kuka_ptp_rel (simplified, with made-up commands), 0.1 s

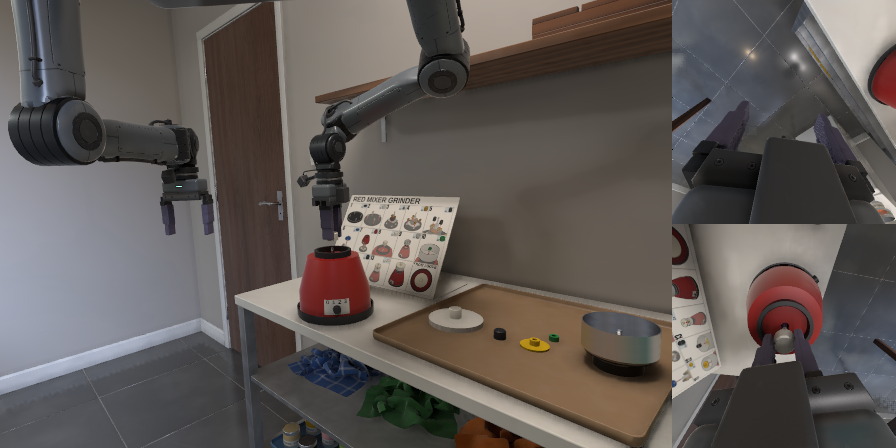R joints 45 25 -77 83 -74 -38 -107, 404 -115 204, 0 0 -100, -90 43 0, 29. L joints -8 3 -7 104 16 -96 -17, 381 234 231, 0 0 -100, -15 -99 0, 94. Torso joints 753. Base. Camera -559 -178 365, 99 5 -14, 5 -100 -5

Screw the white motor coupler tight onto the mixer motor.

R: GRIP(24.1)
